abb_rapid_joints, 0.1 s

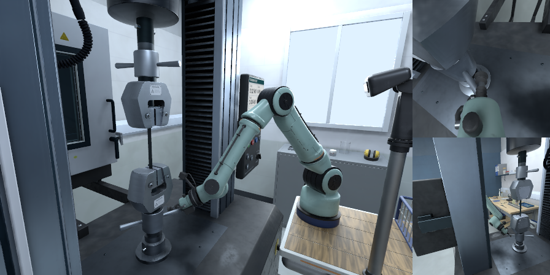R joints -49 35 6 110 40 -33 -26, 737 383 128, 75 46 -47, 51 -86 -3, 40. Camera 276 915 541, 49 -85 -20, -87 -50 2
MoveAbsJ [-48.5,35.1,5.8,109.8,40.5,-33.1,-26.5], vmax, fine, tool0;
g_MoveTo 40.0;

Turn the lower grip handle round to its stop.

MoveAbsJ [-53.2,36.7,6.5,108.3,51.7,-36.4,-25.5], vmax, fine, tool0;
